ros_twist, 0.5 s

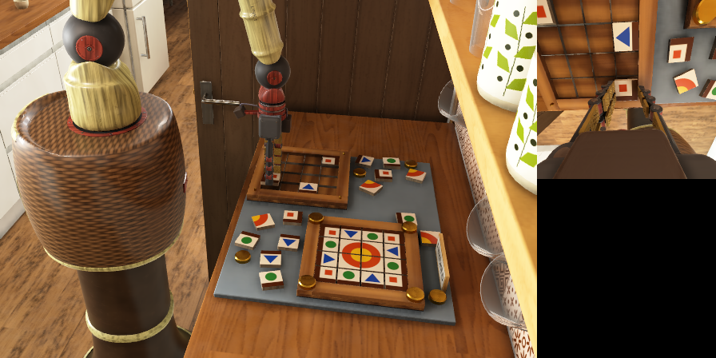R 420 32 70, -1 0 -100, -17 -99 0, 45. Base. Camera 385 -1160 843, 2 83 -55, 100 -2 0

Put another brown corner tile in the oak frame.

twist: {linear: {x: 0.002, y: -0.003, z: -0.008}, angular: {x: 0.00, y: -0.02, z: -0.02}}
gripper: {position: 0.037}
cmd_vel: {linear: {x: 0.000, y: 0.000}, angular: {z: 0.000}}
